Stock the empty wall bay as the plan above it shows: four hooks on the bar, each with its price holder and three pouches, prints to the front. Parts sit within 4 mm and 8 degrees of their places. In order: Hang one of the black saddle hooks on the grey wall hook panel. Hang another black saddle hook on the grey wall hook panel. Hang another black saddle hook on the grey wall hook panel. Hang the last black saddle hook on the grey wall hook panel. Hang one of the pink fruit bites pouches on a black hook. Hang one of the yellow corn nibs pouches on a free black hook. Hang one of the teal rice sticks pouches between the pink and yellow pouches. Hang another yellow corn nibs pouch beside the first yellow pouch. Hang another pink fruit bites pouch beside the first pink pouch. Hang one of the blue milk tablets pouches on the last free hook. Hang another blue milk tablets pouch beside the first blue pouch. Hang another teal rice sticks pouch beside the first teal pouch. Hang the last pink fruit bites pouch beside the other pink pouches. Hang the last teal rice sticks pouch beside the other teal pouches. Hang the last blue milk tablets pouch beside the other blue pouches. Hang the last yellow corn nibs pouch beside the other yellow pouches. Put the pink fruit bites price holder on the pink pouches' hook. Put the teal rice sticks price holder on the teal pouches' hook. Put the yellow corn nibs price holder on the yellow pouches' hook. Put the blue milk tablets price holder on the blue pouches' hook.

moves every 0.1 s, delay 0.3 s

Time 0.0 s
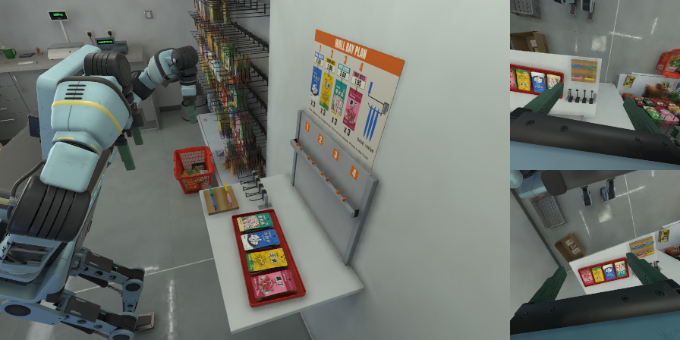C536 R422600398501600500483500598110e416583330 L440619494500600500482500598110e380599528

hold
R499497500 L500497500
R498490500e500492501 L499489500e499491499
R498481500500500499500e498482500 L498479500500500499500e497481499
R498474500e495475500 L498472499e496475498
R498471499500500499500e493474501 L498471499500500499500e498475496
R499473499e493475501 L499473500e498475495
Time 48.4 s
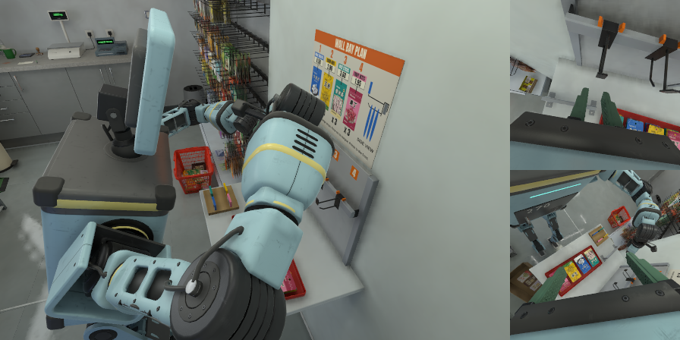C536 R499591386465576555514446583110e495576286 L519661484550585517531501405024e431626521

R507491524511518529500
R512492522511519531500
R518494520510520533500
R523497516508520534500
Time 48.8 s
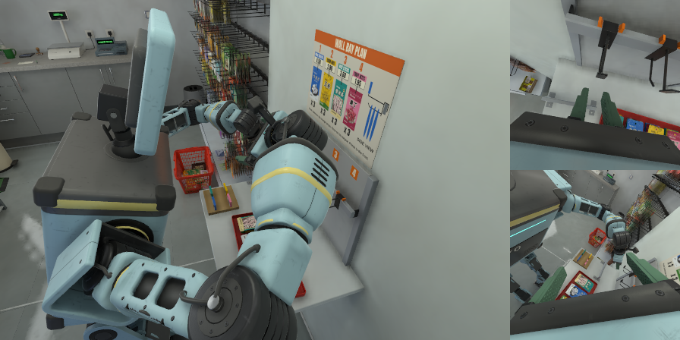C536 R498588400457544579557446562110e499583285 L519661484550585517531501405024e431626521

R528500512507520535500
R532505509507521536500
R535512506506522537500
R537518502504522537500
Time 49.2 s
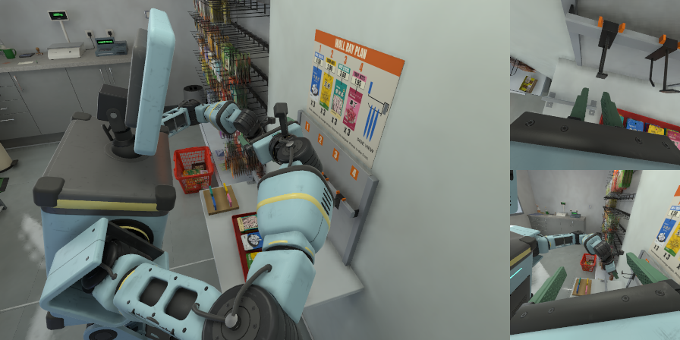C536 R504586408467517593588471537110e502590283 L519661484550585517531501405024e431626521

R539524499503522535500
R540529497503522532500
R540532495502523528500
R539535494499523523500e506518503
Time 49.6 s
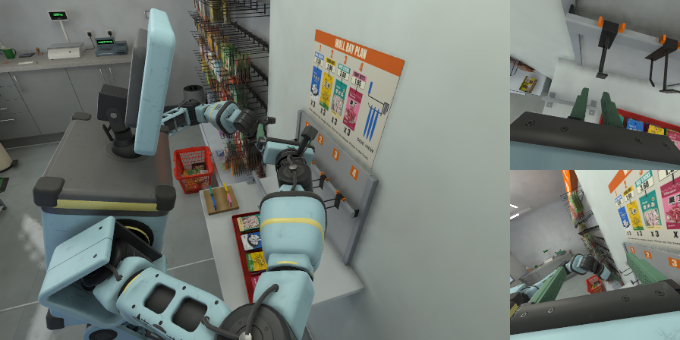C536 R518589412494498600597522506110e504598281 L519661484550585517531501405024e431626521

R536538493495522518500e507518506
R533542492492521515500e508519509
R529544490489520513500e508519510
R523548488486518513500e508520511
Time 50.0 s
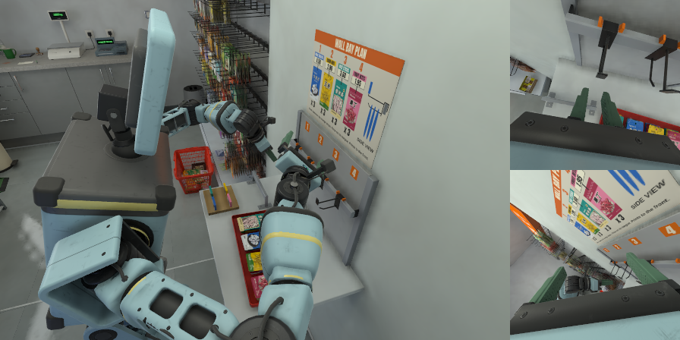C536 R537603410532502595571565475110e506606282 L519661484550585517531501405024e431626521

R516550487484515513500e507519510
R509552485483512514500e506519510
R502552483481510514500e505519509
R496552482480508514500e504519509
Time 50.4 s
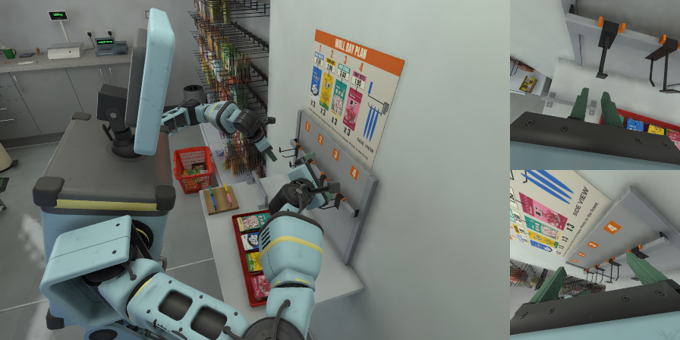C536 R550623406555525579545571446110e509614285 L519661484550585517531501405024e431626521

R490549481481505515500e503518509
R485546480481503515500e502519508
R481543480481501515500e502519508
R478537481482499514500e501517508
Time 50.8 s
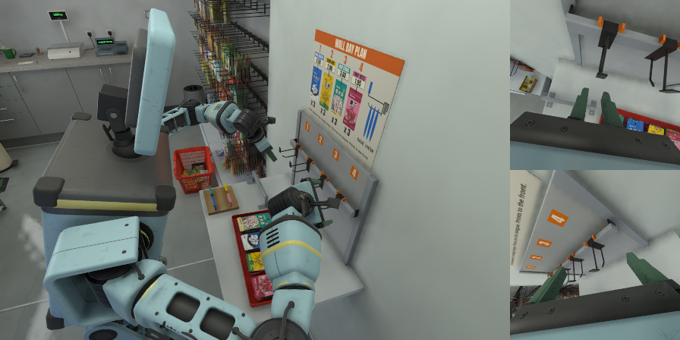C536 R551645399558556559521560423110e511623289 L519661484550585517531501405024e431626521

R476534481483498514500e501516507
R475529481484497514500e500515507
R475526481485495514500e500515506
R476521482486495513500e499514506
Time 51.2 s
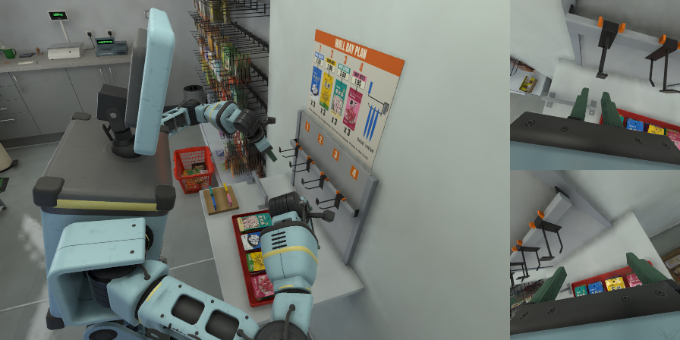C536 R543664390544581539509539408110e512631292 L519661484550585517531501405024e431626521

R477518484487495512500e499513506 L500501500
R479513486489494511500e499511505
R480512486490494510500e499511503
R483509488492495509500e499510503
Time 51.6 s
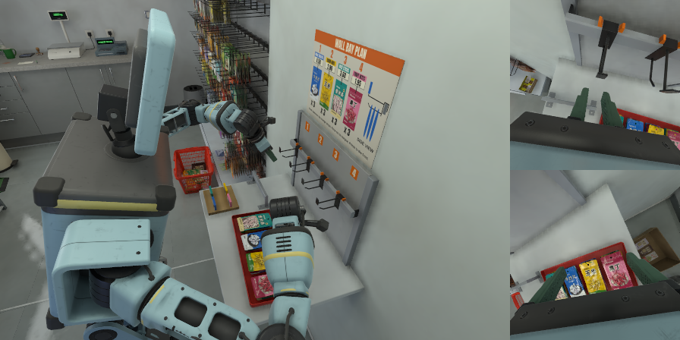C536 R534674383527594523509521403110e511638294 L519661484550585517531501405024e431626521

R486507490493496508500e499507502
R488506491494496506500e499506502
R490503493496497505500e499505501
R493502495497498504500e499504501
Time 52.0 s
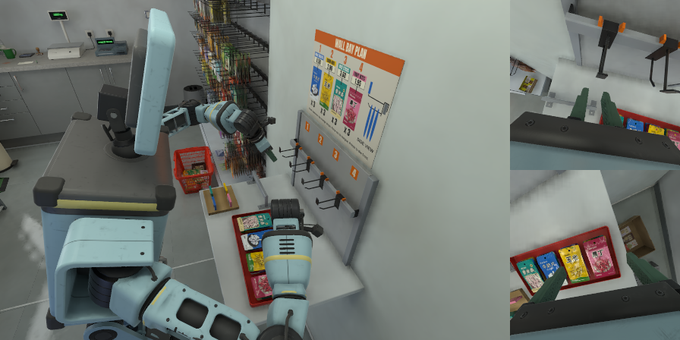C536 R524680376509599507516506401110e511642296 L519661484550585517531501405024e431626521

R496502497498499502500e499503501
R498501499499499501500
hold
hold
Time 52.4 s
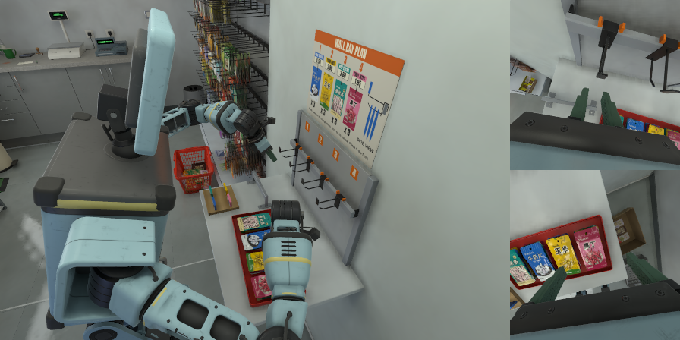C536 R520682372501600501520501402110e510644297 L519661484550585517531501405024e431626521

R501507499500500500460e500497497
R501516499500500500460e500496495
R500526499500500500460e498502495
R500532500500500499460
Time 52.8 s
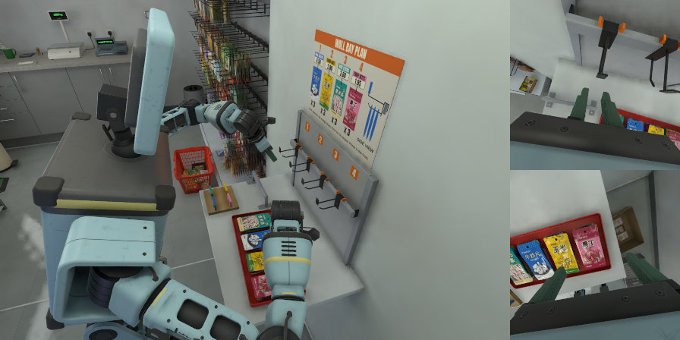C536 R520682372500600500521500402110e510645297 L519661484550585517531501405024e431626521

R500534500500500500460
R500531500500500500460
R500524500500500500473
R500517500
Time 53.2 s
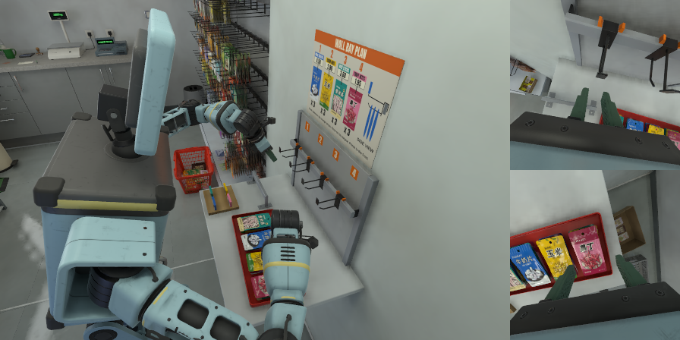C536 R520690372500600500521500402073e510646295 L519661484550585517531501405024e431626521

R500509500
hold
hold
hold
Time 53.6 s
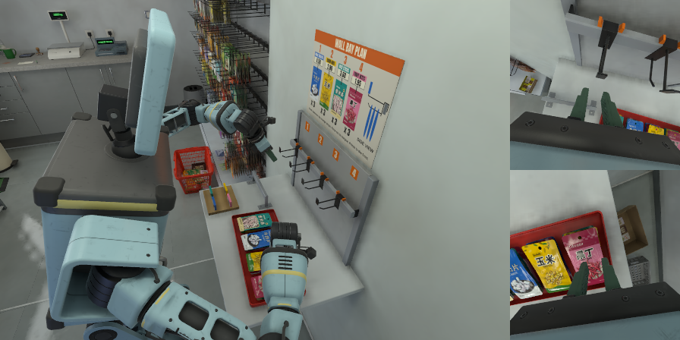C536 R520703372500600500521500402025e508650295 L519661484550585517531501405024e431626521

R505503493500500500475
R510508486
R512515482
R511519483501500499500
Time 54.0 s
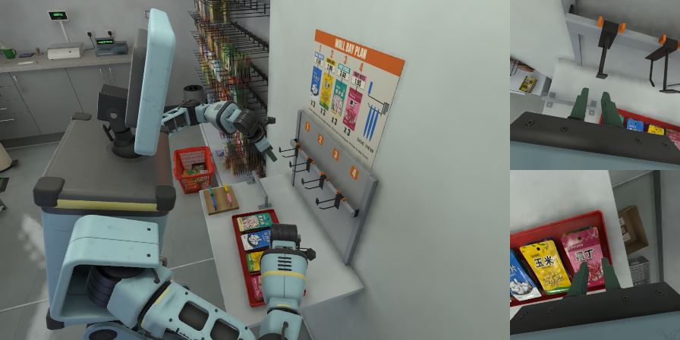C536 R520704372500600500521500402025e508651295 L519661484550585517531501405024e431626521

R507517489
R503512496
R501507500
hold
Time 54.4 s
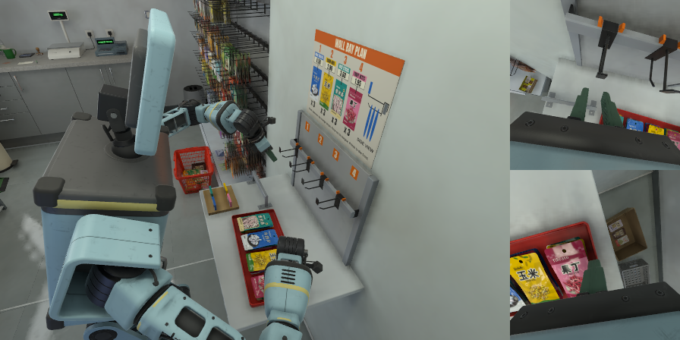C536 R524709366500600500521500402000e505651290 L519661484550585517531501405024e431626521

R500500500
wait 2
R500501500
R500502500
R500502500
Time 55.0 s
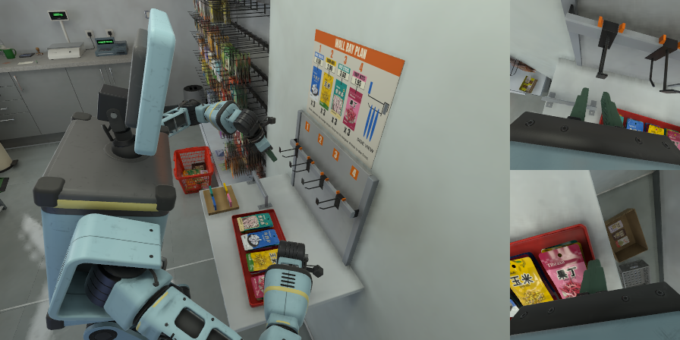C536 R525713365501600501521500402000e504652290 L519661484550585517531501405024e431626521

R500502500
R500503500
R500503500
R500502500
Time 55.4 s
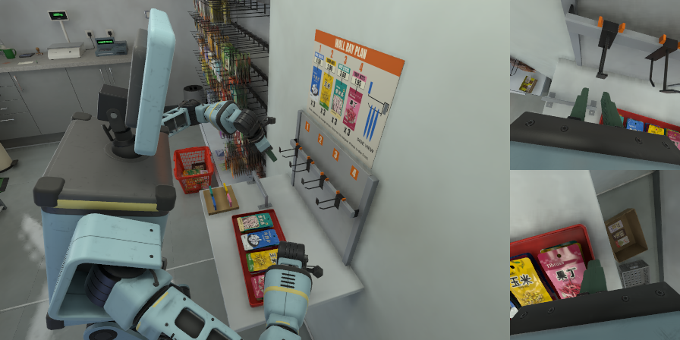C536 R525713365501600500521500402000e504653290 L519661484550585517531501405024e431626521

R500502500
R500500500
hold
hold
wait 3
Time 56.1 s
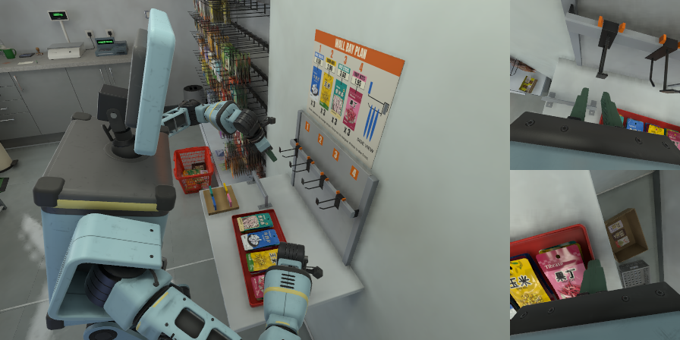C536 R525714364500600500521500402000e504653290 L519661484550585517531501405024e431626521

R500495500
R499490501
R495487506
R491488510499500500525
R488496514499499501500
R487505514500497501500
R491511508
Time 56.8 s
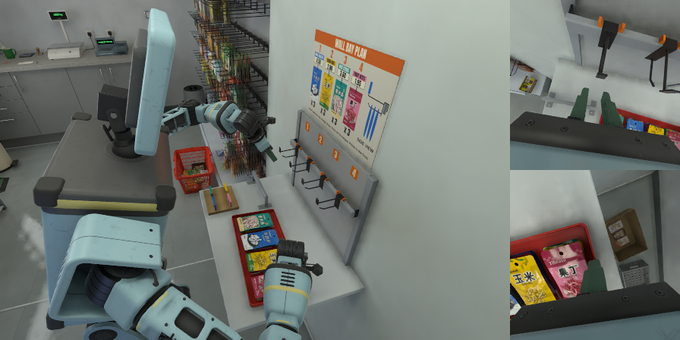C536 R524711365501600501521500402000e505652290 L519661484550585517531501405024e431626521

R497511503500498500500
R500509500
R500505500
R500503500
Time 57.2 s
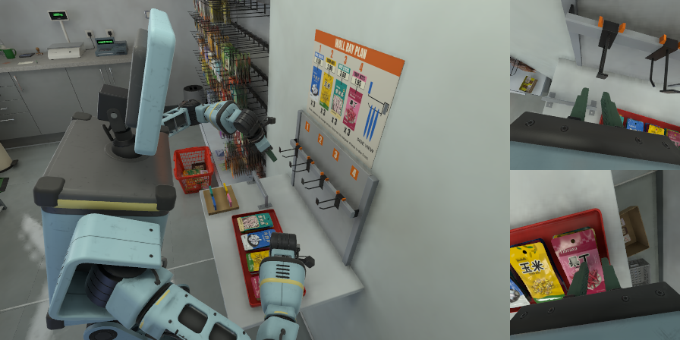C536 R520711370500600500524500403025e505654294 L519661484550585517531501405024e431626521

hold
R500501500500500500488
hold
hold
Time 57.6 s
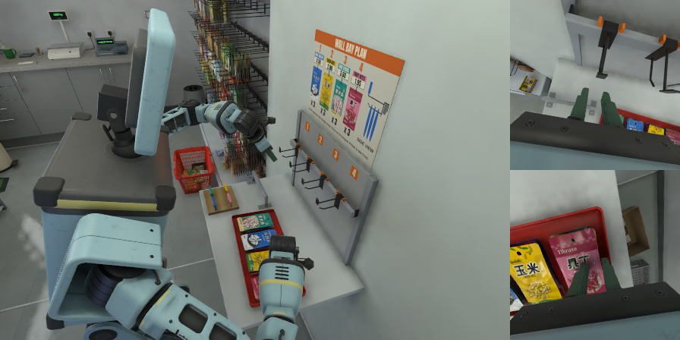C536 R519714370500600500525500403025e505655294 L519661484550585517531501405024e431626521

hold
R500499500500500500495
hold
hold
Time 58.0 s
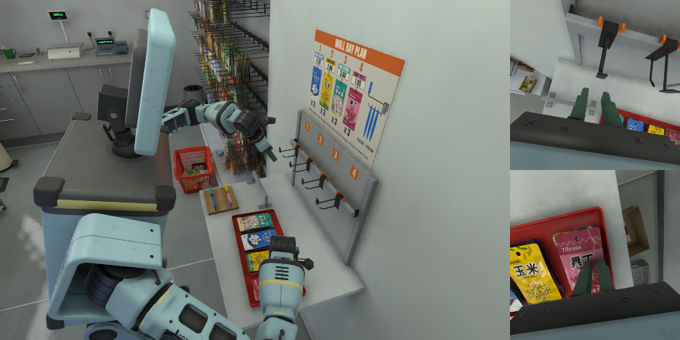C536 R519714370500600500525500403013e505655294 L519661484550585517531501405024e431626521

hold
R500499500500500500494
hold
hold
